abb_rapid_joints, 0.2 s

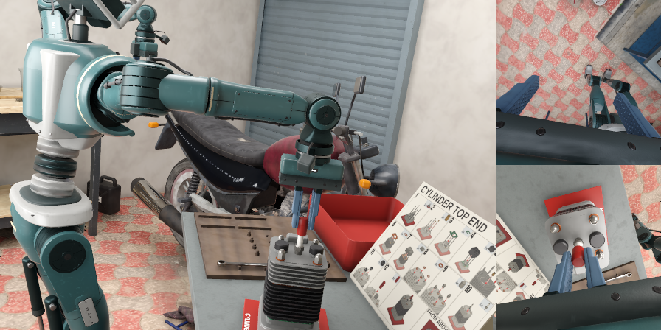R joints 54 111 -59 85 -77 87 -77, 247 -661 247, 0 0 -100, -80 60 0, 18. L joints -9 120 26 112 123 -92 32, 356 348 370, 0 0 -100, 0 -100 0, 110. Torso joints 485. Base. Camera -396 -1345 592, 57 78 -26, 82 -56 12
T_ROB_R: MoveAbsJ [53.6,111.2,-59.4,84.9,-77.4,87.2,-76.5], vmax, fine, tool0;
T_ROB_R: g_MoveTo 18.0;
T_ROB_L: MoveAbsJ [-9.1,120.0,26.3,112.1,123.1,-91.9,32.2], vmax, fine, tool0;
T_ROB_L: g_MoveTo 110.0;
Set_torso [484.8];
Set_base [0.0,0.0,0.0];

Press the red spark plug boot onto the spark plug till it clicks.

T_ROB_R: MoveAbsJ [53.6,111.2,-59.5,84.9,-77.4,87.2,-76.5], vmax, fine, tool0;
T_ROB_R: g_MoveTo 0.0;
Set_base [0.0,-0.1,0.0];
